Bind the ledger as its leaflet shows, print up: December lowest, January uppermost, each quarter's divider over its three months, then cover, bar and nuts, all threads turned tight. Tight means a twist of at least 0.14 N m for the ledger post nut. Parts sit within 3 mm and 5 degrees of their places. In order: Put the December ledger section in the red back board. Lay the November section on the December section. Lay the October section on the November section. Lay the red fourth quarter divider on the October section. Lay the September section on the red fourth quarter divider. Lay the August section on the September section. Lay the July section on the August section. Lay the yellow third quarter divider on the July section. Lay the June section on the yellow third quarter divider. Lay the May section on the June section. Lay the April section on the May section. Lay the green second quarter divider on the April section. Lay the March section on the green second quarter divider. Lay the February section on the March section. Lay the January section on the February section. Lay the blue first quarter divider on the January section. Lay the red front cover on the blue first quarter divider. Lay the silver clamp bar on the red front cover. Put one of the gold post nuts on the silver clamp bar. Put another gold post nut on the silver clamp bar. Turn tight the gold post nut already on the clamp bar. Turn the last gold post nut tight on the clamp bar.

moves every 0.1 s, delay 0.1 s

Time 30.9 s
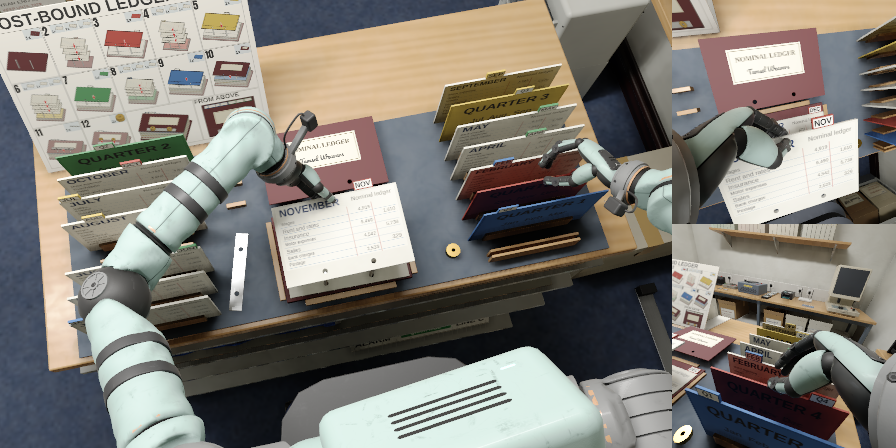C571 R589736355437578501488489599013t513526605i517553605m503552605e655709268 L504748346576541449520412457000t516453596i517444606m504446605e433708296

L499505499
L499505499
L499504499
L499504499500500501500
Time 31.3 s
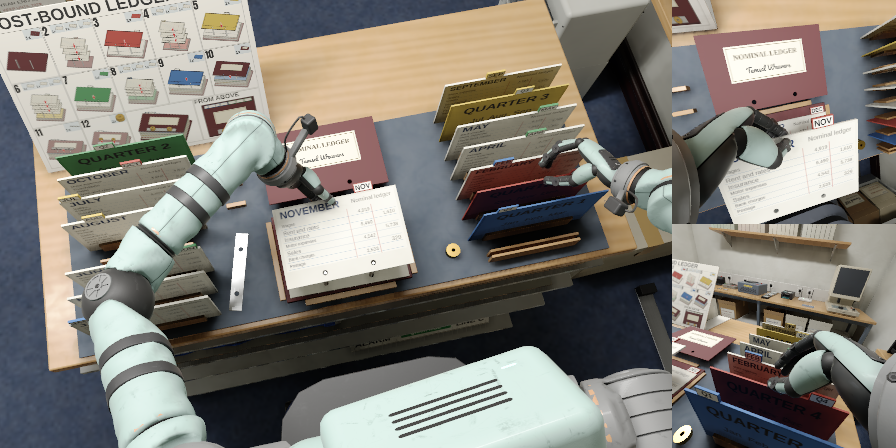C571 R589736355437578501488489599013t513526605i517553605m503552605e655709268 L504751346575541449520412458000t516453596i517444606m504446605e434710296

L500507499499500502500
L500514499500500503500
L500521498e507513497
L500523498502500501500e507516494
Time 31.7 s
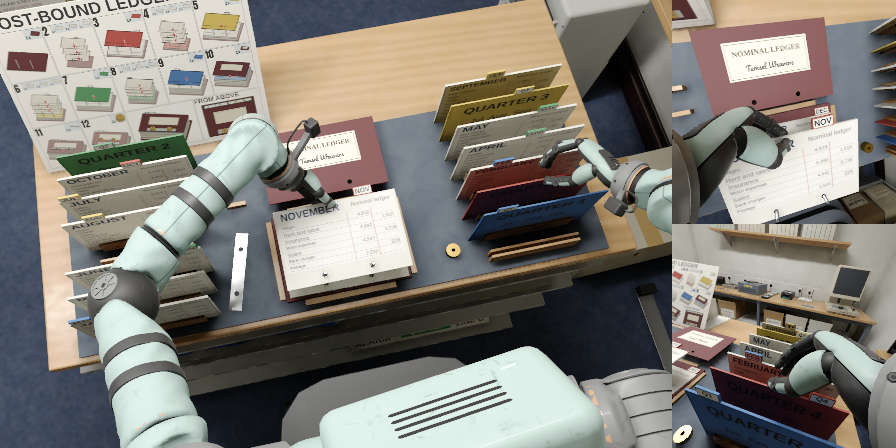C571 R589736355437578501488489599013t513526605i517553605m503552605e655709268 L504756347574543449522412458000t516453596i517444606m504446605e435711296

L499521498503499501500
R499498498 L499515498503499501500
L499509498503500501500
L499504498
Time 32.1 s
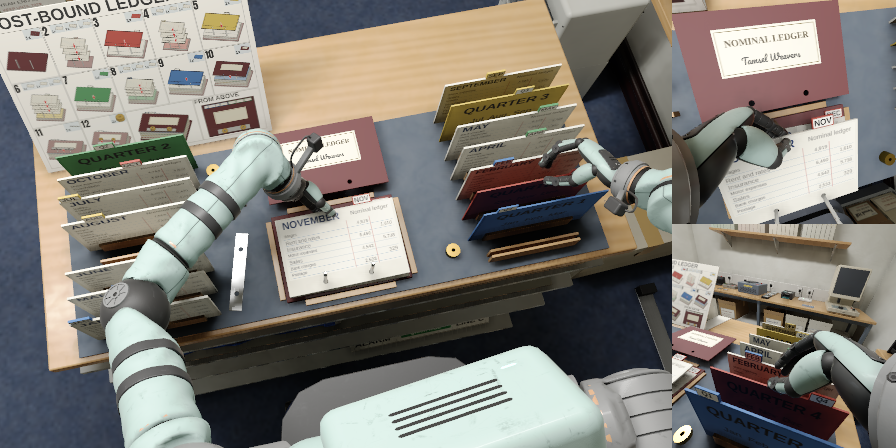C571 R589736355437578501488489599013t513526605i517553605m503552605e655709268 L504765346574546451524414455000t516453596i517444606m504446605e438717294

hold
hold
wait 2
Lt500507501i501498499m500503499
Lt500512504m500505499
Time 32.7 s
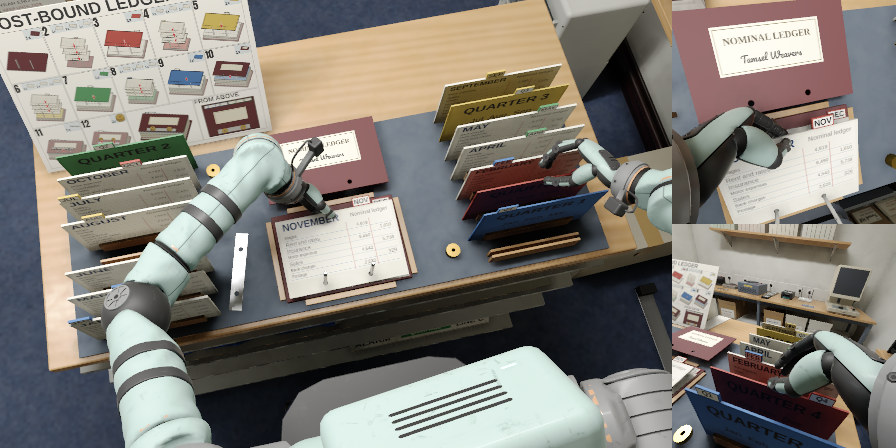C571 R589736355437578501488489599013t513526605i517553605m503552605e655709268 L504767346573547451524415454000t516453596i517444606m504446605e438717293

Lt501513505m500506499
Lt500513504
Lt498509503
Lt498502500m499500500
